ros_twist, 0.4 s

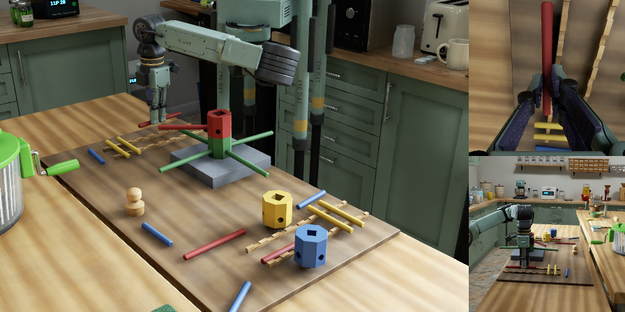R 505 -168 68, 0 -1 -100, 40 92 -1, 11. Base. Camera 1746 595 621, -83 -35 -43, -39 92 -1

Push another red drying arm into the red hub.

twist: {linear: {x: 0.026, y: 0.247, z: 0.086}, angular: {x: 0.02, y: 0.00, z: 0.87}}
gripper: {position: 0.006}
cmd_vel: {linear: {x: 0.000, y: 0.000}, angular: {z: 0.000}}
